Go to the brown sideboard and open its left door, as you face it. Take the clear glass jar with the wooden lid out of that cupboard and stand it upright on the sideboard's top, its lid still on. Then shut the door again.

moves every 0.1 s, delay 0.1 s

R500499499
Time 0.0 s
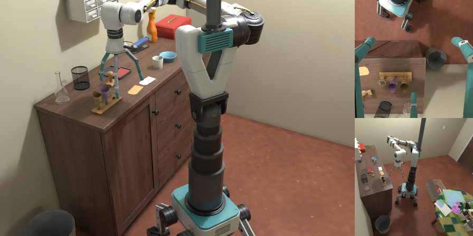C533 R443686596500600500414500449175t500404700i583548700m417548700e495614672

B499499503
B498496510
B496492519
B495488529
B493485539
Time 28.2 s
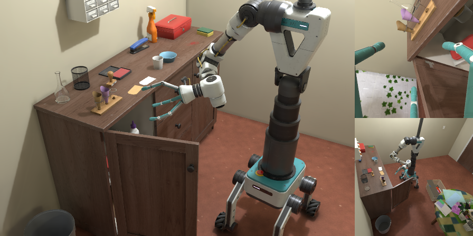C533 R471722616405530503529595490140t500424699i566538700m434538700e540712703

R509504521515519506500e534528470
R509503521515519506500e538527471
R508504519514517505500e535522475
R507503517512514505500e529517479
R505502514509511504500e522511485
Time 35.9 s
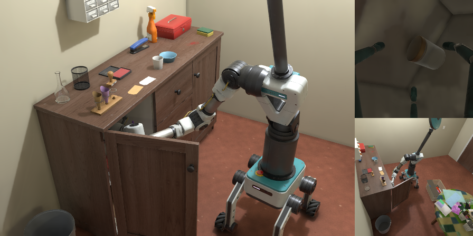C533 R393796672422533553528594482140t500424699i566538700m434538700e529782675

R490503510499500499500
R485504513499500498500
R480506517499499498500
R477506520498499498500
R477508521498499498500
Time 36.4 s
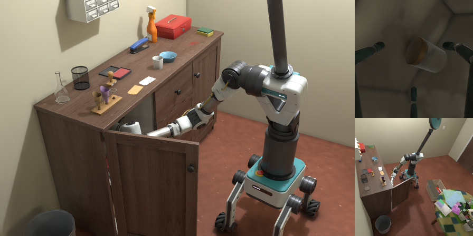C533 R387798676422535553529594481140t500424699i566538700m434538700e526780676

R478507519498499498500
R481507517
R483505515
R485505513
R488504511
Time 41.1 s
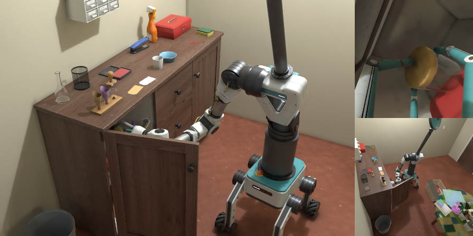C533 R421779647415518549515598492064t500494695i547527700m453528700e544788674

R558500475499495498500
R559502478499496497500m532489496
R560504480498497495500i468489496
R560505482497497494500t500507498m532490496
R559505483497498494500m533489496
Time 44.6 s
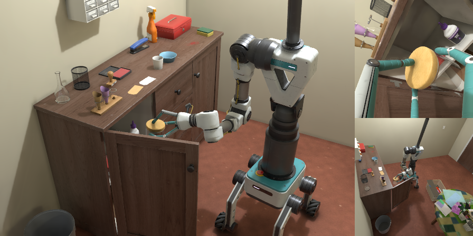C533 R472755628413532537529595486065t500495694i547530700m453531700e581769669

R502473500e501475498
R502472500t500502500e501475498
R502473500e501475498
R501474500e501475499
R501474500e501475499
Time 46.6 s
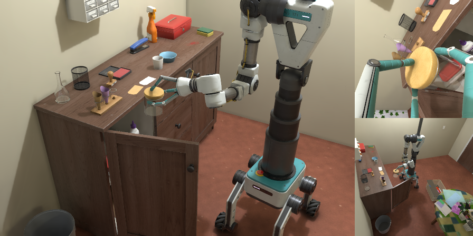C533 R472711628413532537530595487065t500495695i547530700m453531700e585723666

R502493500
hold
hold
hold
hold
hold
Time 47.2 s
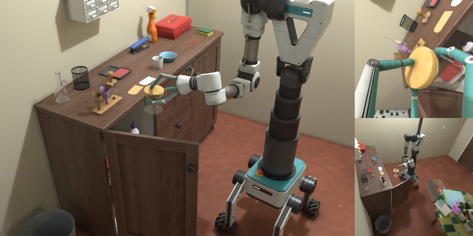C533 R472710627413533537530595487065t500495695i547530700m453531700e586720666

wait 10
Rt500503499
hold
hold
R502493505
R502487510
R503478519
R504470527
R505462536
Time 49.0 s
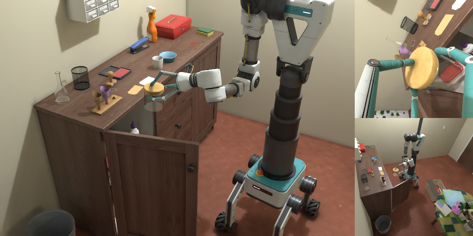C533 R472706631413533537530595487065t500496695i547530700m453531700e586720668

R503459543
R499463548500501500500
R494471551500502500500
R488481555500503500500
R483489558500504500500
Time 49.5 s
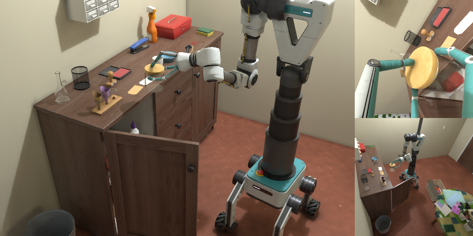C533 R472692649414533538530594487065t500496695i547530700m453531700e584719676

R480495560500505500500
R478497560500505500500
R478498560499505500500
R478497560499505500500
R479497560499505500500
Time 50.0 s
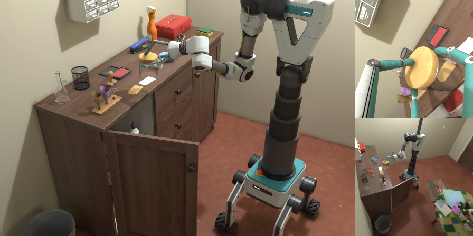C533 R463690676416534543530594484065t500496695i547530700m453531700e582717690

R478497560500505500500
R479498561500505499500m533490496
R478497561499505500500
R479498561499505500500i466491496
R478497560499505500500i466491495m534490495e489490519
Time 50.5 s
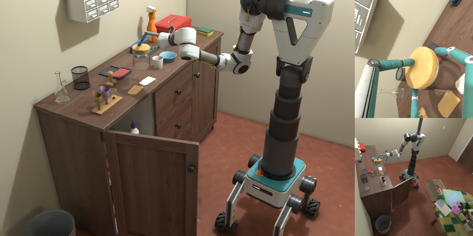C533 R452690704420535549530594481065t500496695i547530700m453531700e579713702

R478498560500505499500e488490518
R478497560500505499500
R478498560500505500500m533491496
R479498559499505500500
R480500556499504500500
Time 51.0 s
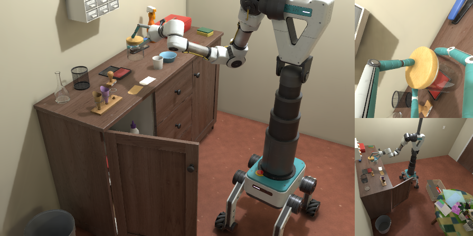C533 R442690731424536554529593478065t500496695i547530700m453531700e574708711

R482503551499504500500e485490513
R486511541500503500500m534490496e490494507
R490519529500503500500m534490496
R495527516m534490496
R499532507m534490495
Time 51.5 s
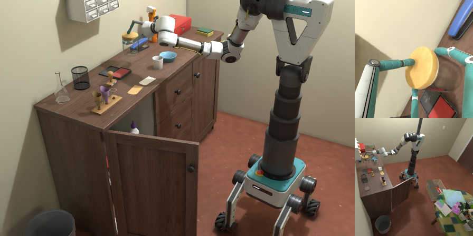C533 R434695753427537558528593475065t500496695i547530700m453531700e570704716

R501532501500500500500
R502529499
R502522499
R501515499
R501508499e499503495
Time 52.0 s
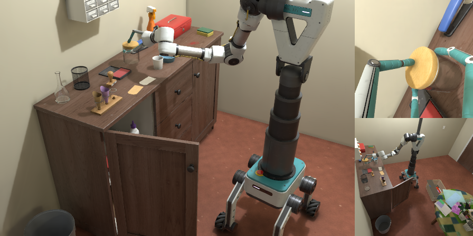C533 R434709755428537558528593475065t500496695i547530700m453531700e573707713

R501504499
hold
hold
R502500501m533491496
Rm533491495
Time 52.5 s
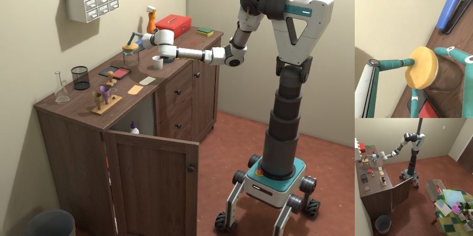C533 R433711754428537558528593475065t500495695i547529700m452530700e574707711

hold
Ri466491495
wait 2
Ri466492496
hold
Rt500493500i513508499m488507499
Rt500489503m487508499
Rt500487504m487508499
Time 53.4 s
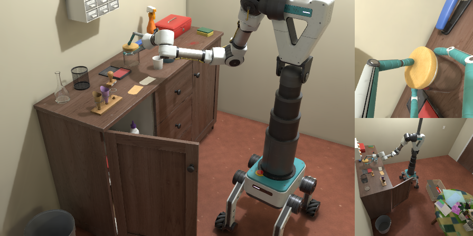C533 R434711755428537558528593475067t500494695i547529700m451530700e574707712

Rt500486504i512505499m489505499
Rt500487502i507502500m494502500
Rt500488502i504500501m498500501
Rt500488501m500499501
Rt500488501m501498501
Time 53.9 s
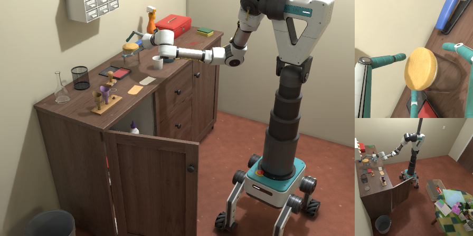C533 R434711755428538558528593475107t500472700i565538699m435539699e574707712

Rt500489500
Rt500489500
Rt500490499
Rt500490499
Rt500491499
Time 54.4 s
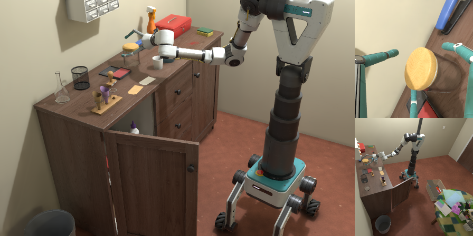C533 R434711755428537558528593475117t500454701i564537700m436537700e574707712

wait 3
R501499499t500499500
hold
hold
R505495496t500506500i496497500m504498500
R510491492t500511500i491494500m509495500
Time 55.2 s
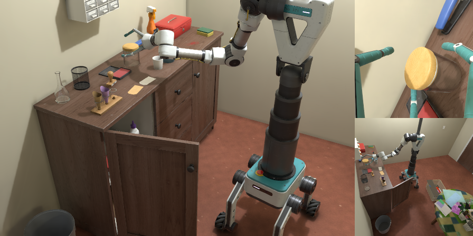C533 R434711755428537558528593475123t500444700i564537700m436537700e574707711

R519483485t500512500i490494500m510494500
R526475479t500512500i490494500m510494500
R533469471t500512500i490494500m510494500e516504495
R537466466t500512500i490494500m510494500e516505493
R534469459500498500500t500513500i490494500m510494500e513505491
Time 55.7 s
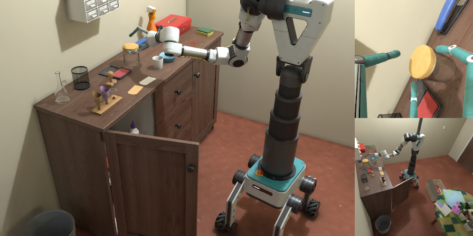C533 R442704748428537558528593475091t500462700i551529700m449529700e579708711

R529474453500497500500t500513500i490494500m510494500e509505490
R519483447500495499500t500506500i490494500m510494500e503506486
R511490441500494499500t500504500i489494500m511494500e497507483
R506495437500493499500i489494500m511494500
R503498435500493499500i489494500m511494500
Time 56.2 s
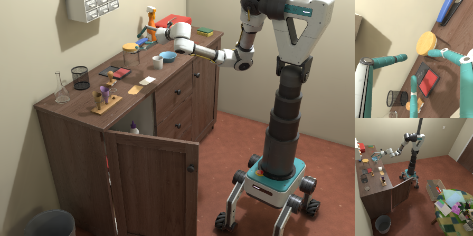C533 R453694726425538554530593477056t500477700i535520700m465520700e583711705

R502499434500493499500t500501500i489494500m511494500
R502499434500492500500t500502499i498499499m502499499
R502499434500492500500t500512496i488493496m512493496
R502499434500492499500t500500499i498499500m502499500e489507475
R502498434500492499500t500497501i498499501m502499501e486507472
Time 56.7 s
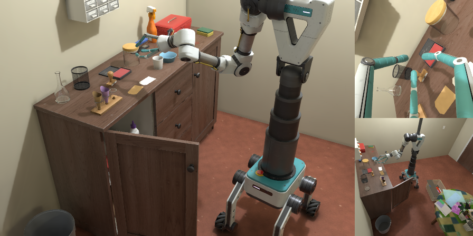C533 R453694696420539545533592480034t500482698i522513698m478513699e580714696

R502498433500492499500t500498501i498499500m502499500e487506472
R502499434500492499500t500498501i499500501m501499501e487505472
R502499434500492499500e487504471
R502499435499492499500m499501501e488504471
R503499435499492499500e489503470
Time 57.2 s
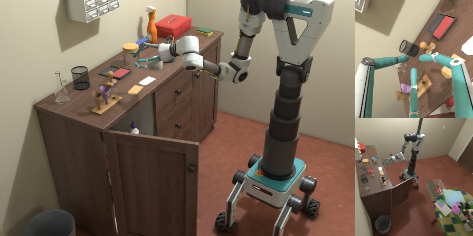C533 R453694666416540536537592485029t500480699i518511699m482510700e574717683

R507501436499492499500e492502469
R511503436500493499500
R516506437500494499500
R521508439499495499500
R524510440499496498500
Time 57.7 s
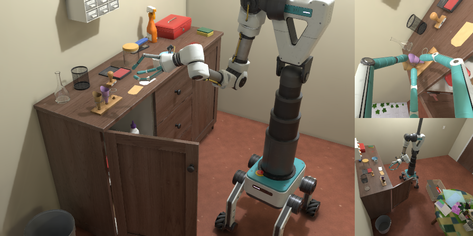C533 R455696637413541527540591489030t500479699i518511700m482511700e571718668

R526511441499496498500
R527511440500497498500
R527511440500496498500
R527512440499496498500
R527512440499496498500
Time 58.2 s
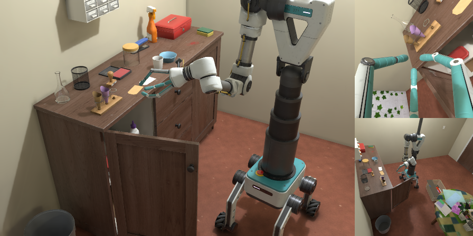C533 R466701610413544522543590490030t500479699i518511700m482511700e575718654

R527511440499497498500
R527511440499497498500
R526511440499496498500
R527512441499496498500
R526512441499496498500
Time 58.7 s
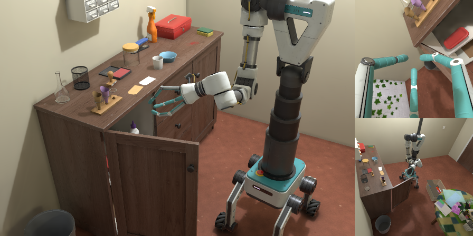C533 R477707582413547517546589491030t500479699i518511700m482511700e579715639

R526513442499497498500
R524518447500497498500
R520525455500497498500
R515536467
R510547478499498499500
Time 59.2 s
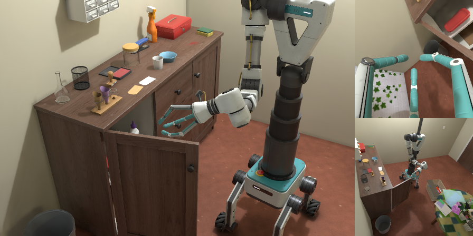C533 R488715557414549513548587493030t500479699i518511700m482511700e583710625

R505557488
R502562495
R501559499
R501552499
R501539499
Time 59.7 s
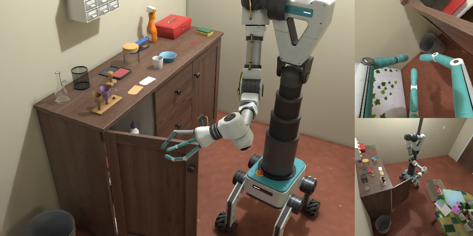C533 R490739551414549512549587494030t500479699i518511700m482511700e583711627

R501526499
R501513500
hold
hold
hold
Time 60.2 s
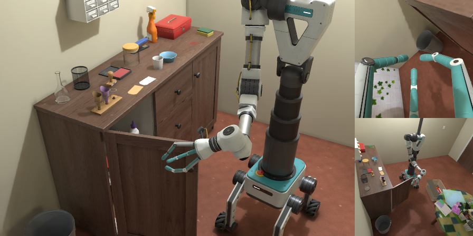C533 R490751551414550511549587493030t500479699i518511700m482511700e582711627

hold
R503499506
R505500514
R509502527500501501500
R512503539500501502500
R515505551501502503500
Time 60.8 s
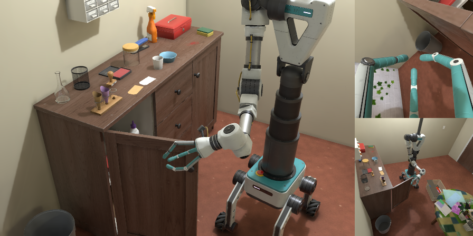C533 R491752555414550511549587493030t500479699i518511700m482511700e583713631

R516506559501503503500
R516507565501503504500i502500500
R514506566501503504500
R510506566501504504500
R505505566501504505500
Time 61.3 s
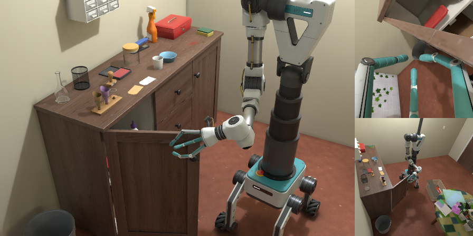C533 R497755581412546515545589492030t500479699i518511700m482511700e591719654

R500506566501505505500
R495506567501505505500
R490505566501505505500
R485505565501504505500
R481505562502504505500
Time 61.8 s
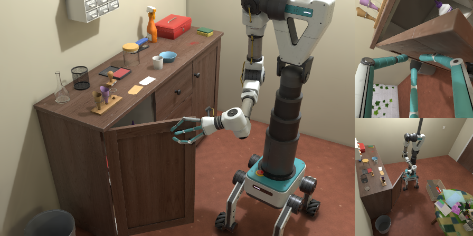C533 R497757610411540521539592491030t500479699i518510700m482511700e594719678

R476505561502504505500
R472505558501504504500
R469505556501504504500
R467505550501504504500
R467505544502504504500
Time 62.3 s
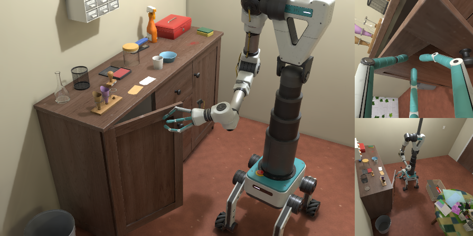C533 R486760638410534527532594490029t500479699i518510699m482511700e591715696

R469504537501503503500
R472503531501503503500
R474502526
R477502521501502502500
R479501517501502502500
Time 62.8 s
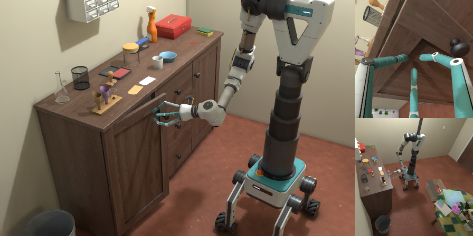C533 R472762655410529532527596491030t500479699i519511700m482511700e584712703

R482501514
R484500512500502502500
R487500511
R490500507
R494500505
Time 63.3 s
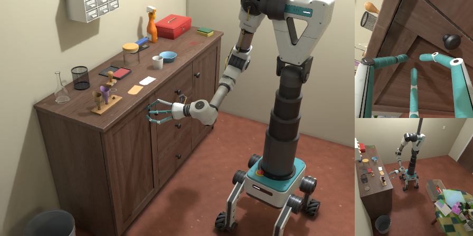C533 R463762661410526534524597491030t500479699i519511700m482511700e579712704

hold
hold
R500499501
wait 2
R503497498t500493501i505503500m495503500
R506495495t500485501i510506500m490505500
R513491490t500477500i514508500m486508500
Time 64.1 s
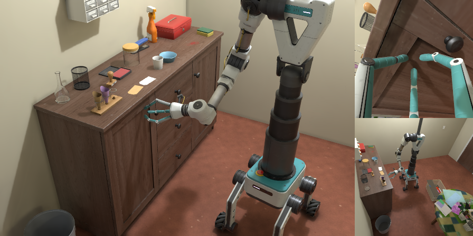C533 R462763663410526534524597491031t500479699i520511700m481511700e578712704

R519489485t500480499i515509500m485509500
R525485480i512507500m487507500
R529483477t500496500
R531481475m496502500
R531482476
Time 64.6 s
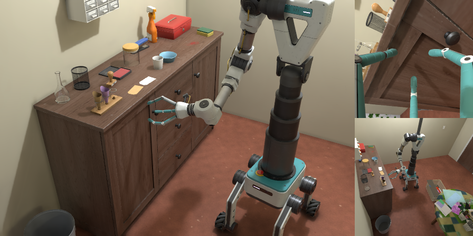C533 R470758656410526534524597490078t500453699i539522700m461522700e583713702

R529483478t500501500
R525485481
R519488485
R513492490
R507495494
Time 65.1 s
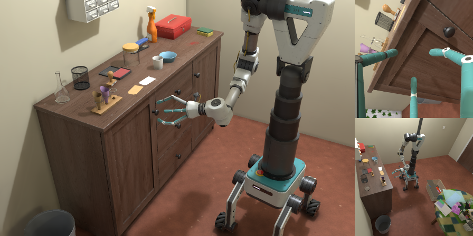C533 R482751646410526534524597490079t500454699i539523700m460523700e590714698

hold
hold
hold
hold
hold
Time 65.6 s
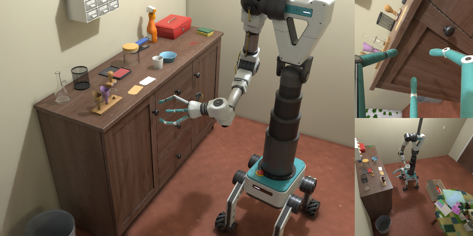C533 R483750645410526534524597490079t500454699i539523700m460523700e591714697

hold
hold
hold
hold
hold
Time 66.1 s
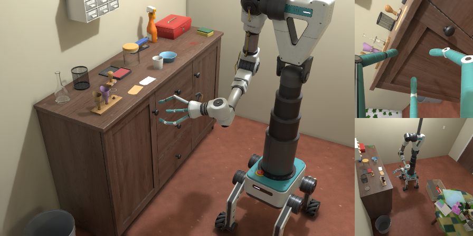C533 R483750645410526534524597490079t500454699i539523700m460523700e591714697

done
